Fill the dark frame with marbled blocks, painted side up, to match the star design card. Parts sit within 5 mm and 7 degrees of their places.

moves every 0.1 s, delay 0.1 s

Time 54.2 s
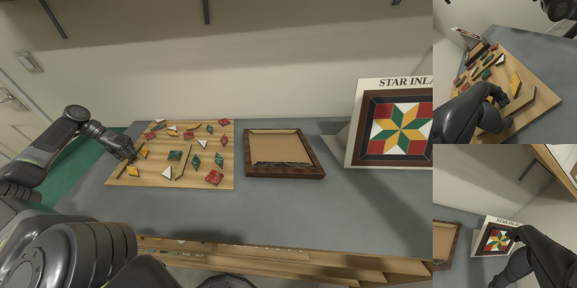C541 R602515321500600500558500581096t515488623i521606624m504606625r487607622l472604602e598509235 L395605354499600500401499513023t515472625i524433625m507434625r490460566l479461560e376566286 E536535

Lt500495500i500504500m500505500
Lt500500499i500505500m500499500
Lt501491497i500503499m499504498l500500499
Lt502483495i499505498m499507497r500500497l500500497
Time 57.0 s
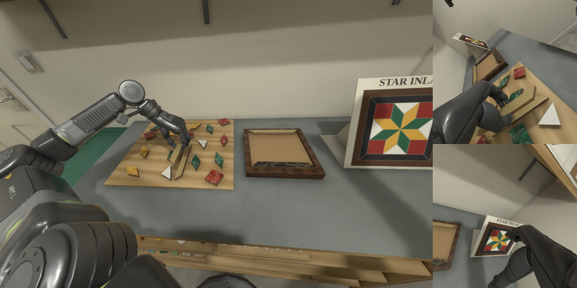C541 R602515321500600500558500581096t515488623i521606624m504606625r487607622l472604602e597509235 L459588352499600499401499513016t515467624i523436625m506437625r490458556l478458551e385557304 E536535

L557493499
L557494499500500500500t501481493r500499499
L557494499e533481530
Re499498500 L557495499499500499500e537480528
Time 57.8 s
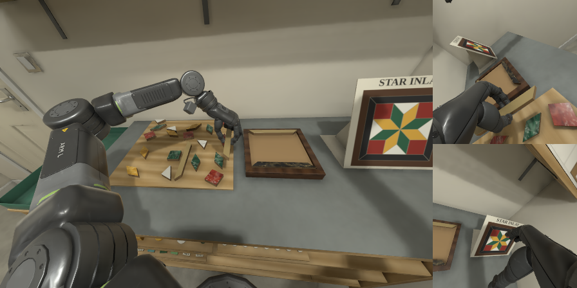C541 R601516321500600500558500581096t515488623i521606624m504606625r487607622l472604602e597509234 L505585352499600497401499513016t515467624i523436625m506436625r490457556l478458551e412542329 E536535

L556500499499500499500
L557501498
L557503497499499500500
L557505497e553496508
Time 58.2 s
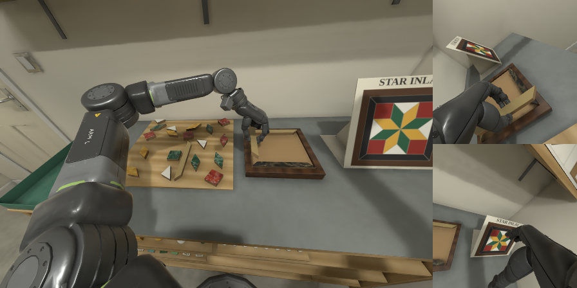C541 R601515321500600500558500581096t515488623i521606624m504606625r487607622l472604602e597508234 L528585351499600495401499513016t515467624i523437625m506436625r490457556l478458551e432538336 E536535

L557505497499499500500e556497505
L556506496499499499500e555501502
L555508496499499499500e554506499
L551508496e552507496
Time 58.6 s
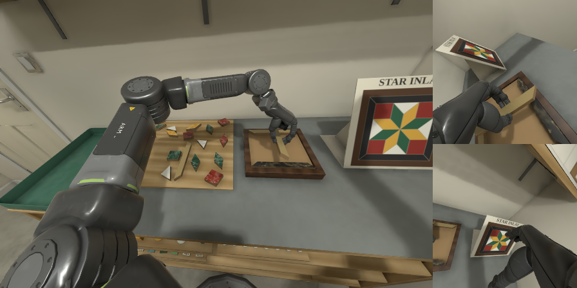C541 R601515321500600500558500581096t515488623i521606624m504606625r487607622l472604602e597508234 L551588350498600493401499511016t515467624i523437625m506436625r490457556l478458551e454537339 E536535

L545509496500499500500
L535507497
L523505497500499500500
L512502499
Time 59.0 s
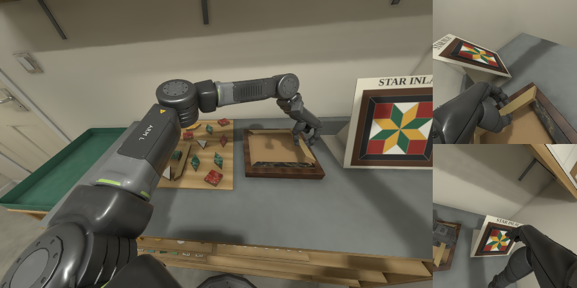C541 R601515321500600500558500581096t515488623i521606624m504606625r487607622l472604602e596508234 L570592349498600491401499510016t515467624i523437625m506436625r490457556l478458551e473540336 E536535

L505500500
hold
L499499499
hold
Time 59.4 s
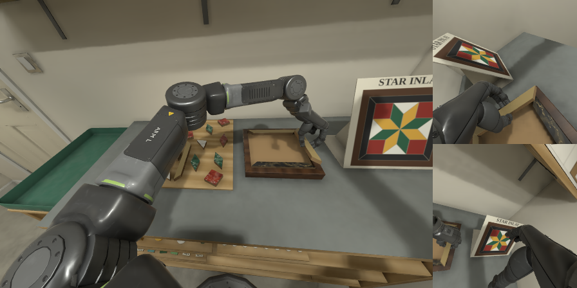C541 R601515321500600500558500581096t515488623i521606624m504606625r487607622l472604602e597508234 L574593349498600491400499510016t515467624i523437625m506436625r490457556l478458551e477541335 E536535

hold
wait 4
L498498500
hold
hold
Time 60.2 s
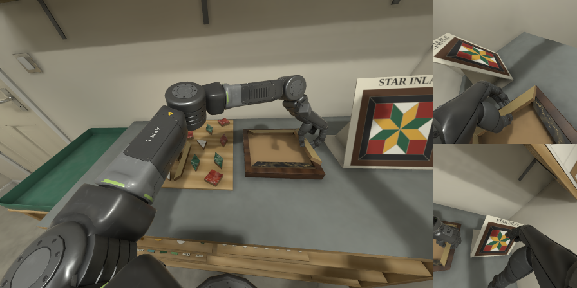C541 R601515321500600500558500581096t515488623i521606624m504606625r487607622l472604602e597508234 L574593349498600491400499510016t515467624i523437625m506436625r490457556l478458551e476541336 E536535

hold
L499503501500500499500
L500507503
L499511503
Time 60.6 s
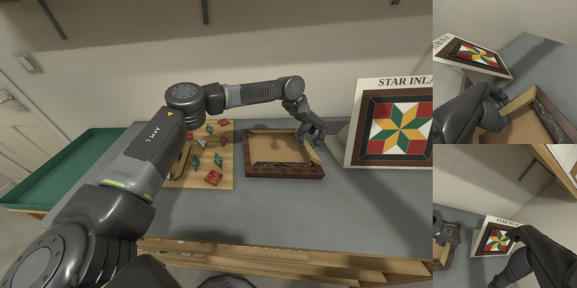C541 R601515321500600500558500581096t515488623i521606624m504606625r487607622l472604602e597508234 L573594349499600491400500510016t515467624i523437625m506436625r490457556l478458551e476542336 E536535

L500511500
L501508501
L502504503
L503500505
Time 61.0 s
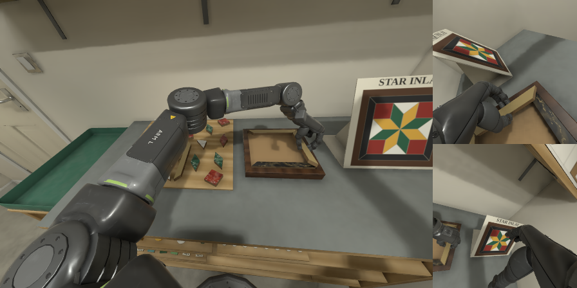C541 R601515321500600500558500581096t515488623i521606624m504606625r487607622l472604602e597508234 L574598351499600491400500510016t515467624i523437625m506436625r490457556l478458551e477545336 E536535

L503500505
L502501502502500499500
L500503499504501499500
L498503498505500500500e497495500
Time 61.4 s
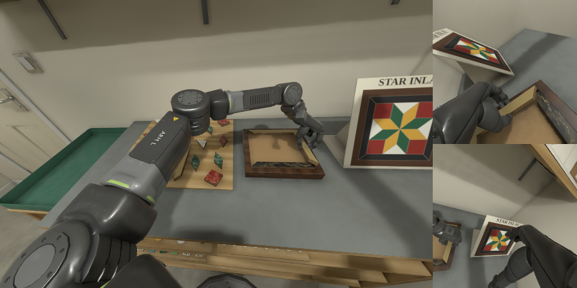C541 R601515321500600500558500581096t515488623i521606624m504606625r487607622l472604602e597508234 L575599352500600493401500510016t515467624i523436625m506436625r490457556l478458551e479546335 E536535

L499502498504500500500t501486496i499508497m500508497e501496500
Lt500495499i500503499m500503499e500497499
L499500499t500501500i500499500m500499500
Lt500501500i500498500m500498500
